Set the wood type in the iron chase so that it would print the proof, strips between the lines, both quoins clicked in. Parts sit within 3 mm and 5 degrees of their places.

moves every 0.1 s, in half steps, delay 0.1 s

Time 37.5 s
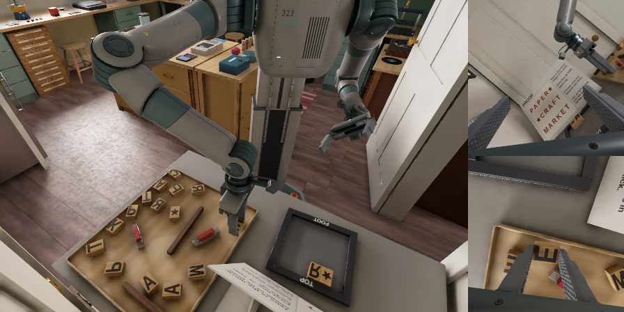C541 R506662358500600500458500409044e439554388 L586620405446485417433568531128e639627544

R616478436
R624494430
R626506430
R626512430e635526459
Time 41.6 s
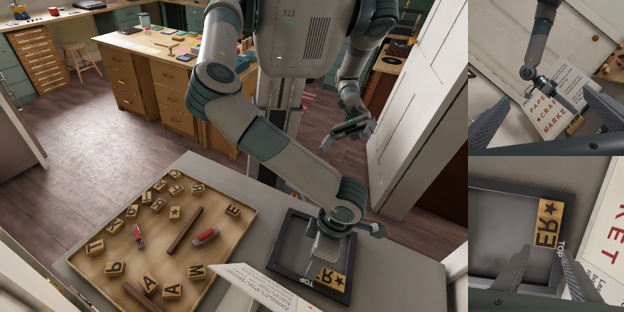C541 R553661329500600500459500409056e487561373 L586620404446485417433567531128e639627544

R346480556502484501500e349462530
R341490559502484501500e353472539
R341496559502482501500e354478550
R341498559502482501500e358482559
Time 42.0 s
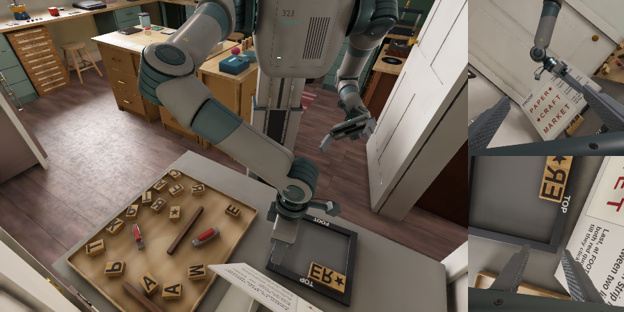C541 R529657337500600499467499406056e463554377 L586620405446485417433568531128e639627544

R341498559502482501500e365482565
R339498559502484501500e366484576
R341498559502484501500e373484582
R341498559502484501500e376486591
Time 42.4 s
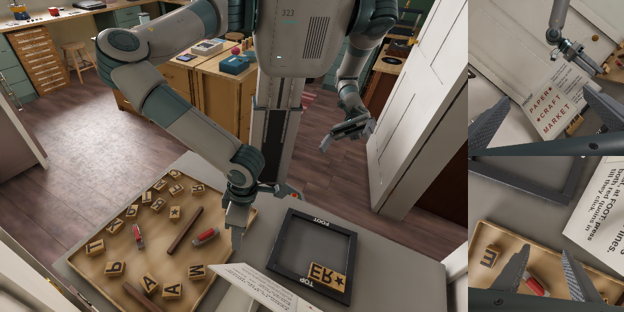C541 R503657346500600499477499403056e440551387 L586620405446485417433568531128e639627544

R343498560502484501500e385490596
R343498560502484501500e395488598
R344498558502484501500
R342502557500484500500
